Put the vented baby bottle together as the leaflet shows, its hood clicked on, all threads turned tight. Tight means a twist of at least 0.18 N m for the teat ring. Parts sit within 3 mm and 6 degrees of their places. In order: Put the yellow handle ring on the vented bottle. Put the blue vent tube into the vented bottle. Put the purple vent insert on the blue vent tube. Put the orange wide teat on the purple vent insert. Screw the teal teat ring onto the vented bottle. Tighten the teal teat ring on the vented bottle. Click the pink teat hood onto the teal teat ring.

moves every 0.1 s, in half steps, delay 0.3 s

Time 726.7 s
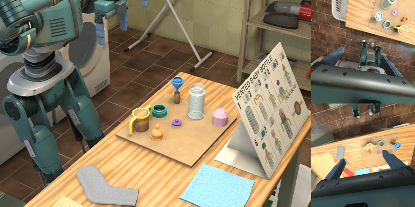C534 R463675609500600499551501586110e401637570 L496675683500600500449500414110e487635756

hold
B505501498
B518503492
B533504486
B542505482
B539505484
B526504489
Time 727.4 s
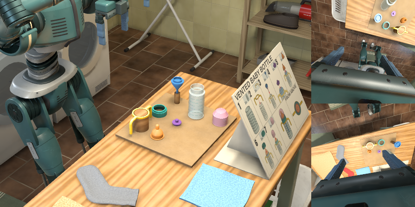C534 R465675607501600499552501585110e403637569 L499674680501600499448500415110e490635754

hold
hold
hold
hold
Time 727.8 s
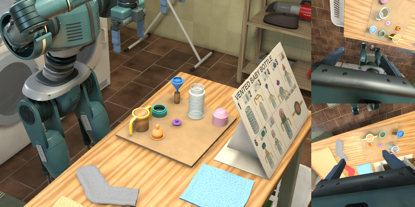C534 R477676597500600499556501583110e412637562 L513675669500600500444500417110e507635744

hold
hold
hold
R499508494507506500470 L492510487500510500480
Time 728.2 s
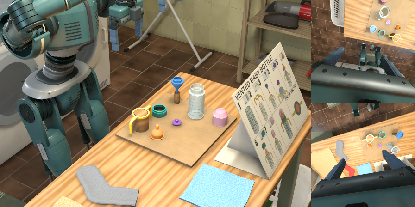C534 R476675598500600499556501583110e412637562 L512675670500600500444500417110e507635744

R499518484515512503500 L487522473500520500500
R500528473524518505500 L482532460500526500500
R499534467528520506500 L479536455500528500500
R498536466528522506500 L477538453500530500500
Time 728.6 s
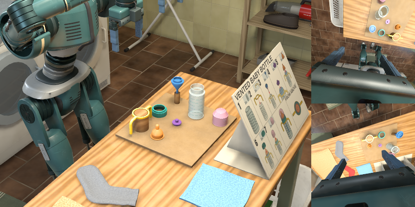C534 R476676598500600502558498582102e411638562 L511676669500600500441500419102e507635743

R498538466528522506500 L476540452500530500500
R499538464531524505500 L475542449499530502500e511498451
R501540461531524505500 L475542447499530502500e509498447
R501542461531524505500 L476544448500530500500
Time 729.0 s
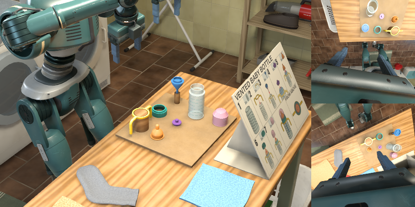C534 R475683591498598522569486571080e408645556 L507684659500600500426500433090e511635735

R501542461528522506500 L475544449498530499500
R501542458528522506500 L474546448497530500500
R501540458530522507500 L475546447499530502500
R501540458531524505500e480536487 L475548447500530500500
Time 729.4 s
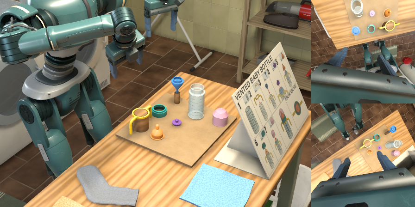C534 R476691583499590543581475554080e403655550 L502693648500600500413500451090e513635724

R501540458529524504500 L476548448500530500500
R500538460529522504500 L475548449499530502500e501514441
R501540461528522506500 L477548451497530500500
R504538461528524506500 L477548453498530499500
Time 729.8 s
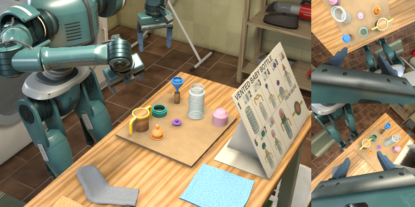C534 R476700575504579562589469533080e400663547 L497703637500600500404500471090e515638711

R504538461530524507500 L477548453500530500500
R503536462530522507500 L479548455500530500500
R502534464528522506500 L479548457499530502500
R503532465529524504500 L481548461497530500500
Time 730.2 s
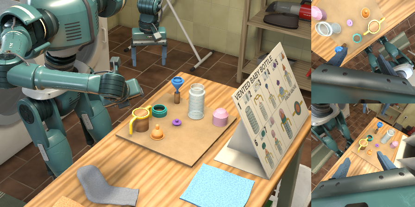C534 R477707566513564576594468511080e397671545 L492713627500600500400500493090e515642698

R504530468529524504500 L482546464498530499500
R504528471528522506500 L484544468498530499500e491524458
R504528471530522507500 L486544472500530500500e490524463
R505526474531524505500 L489542474500530500500
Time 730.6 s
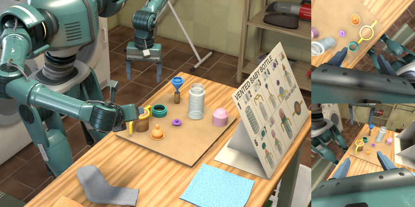C534 R477714559524547585595472489080e397679545 L488723618500600500401500514090e515649687

R504522478529524504500 L489542477500530500500
R504518481528524506500 L492540484498530499500
R506518482530522507500 L493540490500528500500
R505514486530522507500 L496532492499524502500
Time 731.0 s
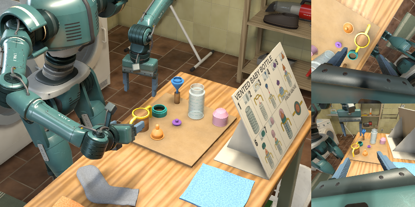C534 R478720553536530588593481468080e398686545 L485732612500600500407500536090e513654679

R504512491526522505500e483516500 L499524494499520502500
R502506494522518504500 L498514499498512499500
R502504497516512502500
R502502497509506502500 L500500500500500500500
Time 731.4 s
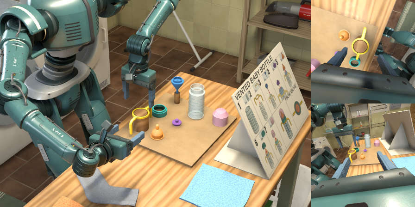C534 R480723549549513586587494451080e396692545 L484739610499600500415499553090e513660675

hold
hold
R499500502
hold
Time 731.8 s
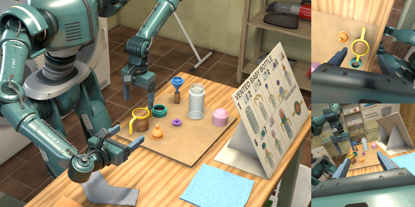C534 R480724549556505583583500444080e393694546 L484740610500600500417500556090e513661675

L501502498500500500484
L506518492
L511536486
L508544489
L505540494e495518486
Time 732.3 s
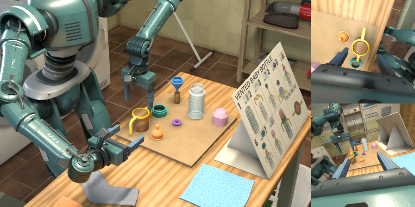C534 R480724549556506583583500444080e393694546 L484741610500600500417500556080e513662675

L500524497
hold
hold
hold
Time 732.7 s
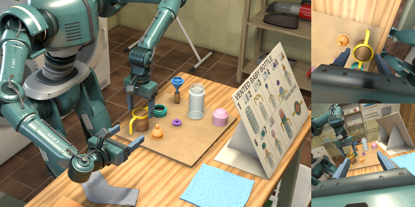C534 R480724549556506583583500444080e393694546 L486749608500600500417500556074e513666672

L502500501500500500460
L500500500500500500460
L500500500500500500460
L500500500500500500460
L500500500500500500490
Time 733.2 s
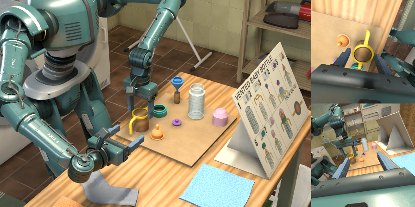C534 R480724549555506583583500444080e393694546 L486749608500600500417500556067e512667672

L500500500500500500490
L500500500500500500490
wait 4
L503482500500494500500
L508462503500486500500
R500500500 L520450507500476500500
L530452513500468500500
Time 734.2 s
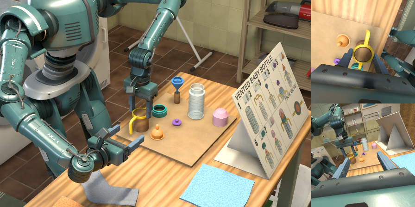C534 R480724549555506583583500444080e393694546 L486749608500600500417500556059e512667672

L541454515500464500500
L544458518502464501500e509468532
L547462517502462501500e509472532
L550464517501462498500
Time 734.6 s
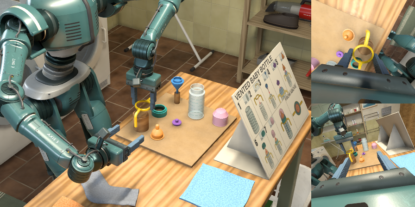C534 R480724549555506583583500444080e393694546 L489741609500600499409500542059e514662676

L551466518501462498500
L553466519500464500500
L553468519500464500500
L553470519500464500500
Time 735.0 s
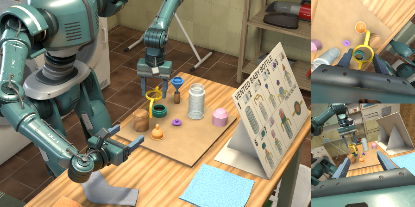C534 R480724549555505583583500444080e393694546 L499732613500600500401500516059e516656683

L553472519503464500500
L555472520503464500500e503484527
L555474520500464500500e503484527
L555476520500464500500e504490525
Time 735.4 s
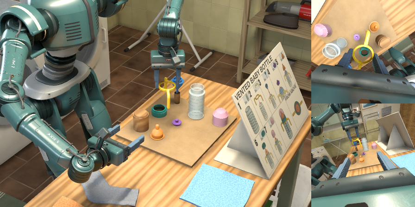C534 R480724549555506583583500444080e393694546 L510726617500600499401500490059e518654690

L556478522500462500500e503492522
L556480522501464498500
L556486522501464498500
L553492519500468500500
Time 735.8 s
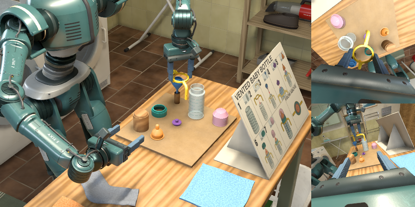C534 R480724549555506583583500444080e393694546 L521720621500600500407500464059e519651695

L541502515500474500500
L527510510500480500500
L512510504
L503504502500496500500
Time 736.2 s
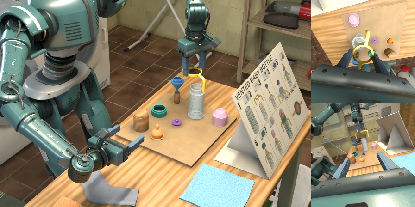C534 R480724549555506583583500444080e393694546 L532717625500600500419500442059e520651699

hold
L500500500
L498502499
L498518499
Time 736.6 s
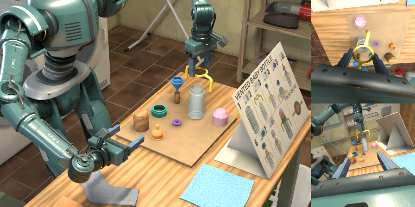C534 R480724549556506583583500444080e393694546 L536718627500600500425500434059e520652699

L497534500
L499550502e505516496
L499556502e505516494
L497548500
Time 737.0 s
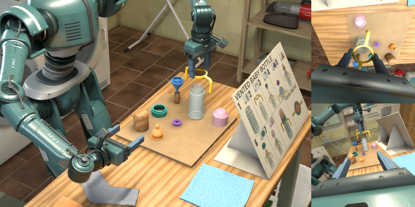C534 R480724549556506583583500444080e393694546 L536720627500600500425500434059e521652699

L497536500
L499518502
hold
L500500500
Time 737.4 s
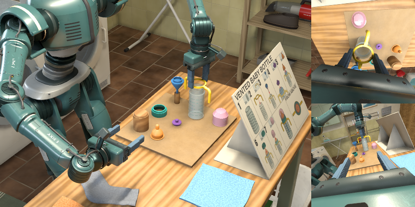C534 R480724549555506583583500444080e393694546 L536731627500600500425500434059e522656698

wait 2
L501508498
L501516498
L501520498
L500520500
